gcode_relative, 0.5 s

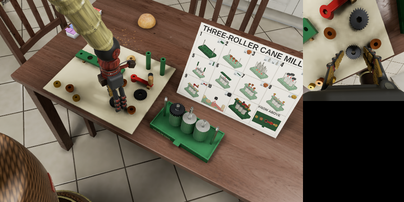R 509 237 31, 0 0 -100, 11 -99 0, 70. Camera 356 -373 898, 26 51 -82, 90 -44 1

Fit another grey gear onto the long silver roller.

G91 G1 X-0.4 Y-0.5 Z-1.3 A0.0 B0.0 C0.0 S43.2
